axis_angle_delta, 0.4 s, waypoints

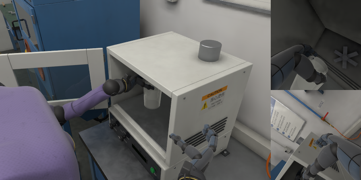R 501 -253 397, 28 95 11, 96 -28 -4, 83, tips 17 -11 104, 26 92 107, 7 92 107. L 686 167 289, 77 -56 -31, -61 -79 -9, 61, tips 17 -3 106, 26 -80 107, 7 -80 107. Camera 131 -544 834, 46 70 -55, 84 -55 -1

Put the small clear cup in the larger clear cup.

right position: 0.0 0.0 0.0; rotation: -0.42 -0.91 -0.03 0.1
left position: 0.0 0.0 0.0; gripper: 6.0; thumb: 0.0 0.1 0.0; index: 0.0 -0.1 0.0; middle: 0.0 -0.1 0.0
